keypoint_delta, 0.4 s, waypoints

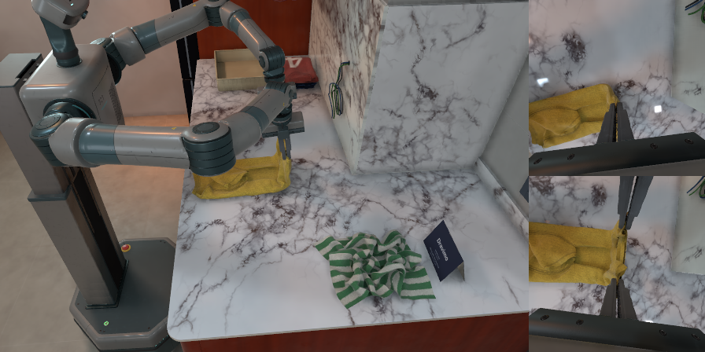R 68 810 1022, 13 97 19, 99 -14 5, 4. L 59 811 1163, 15 98 -16, 99 -14 6, 4. Base. Camera 959, 0 66 75, 100 1 0

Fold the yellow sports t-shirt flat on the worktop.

R502501500504500501495501500 L502501500495501500504500501 B469499500
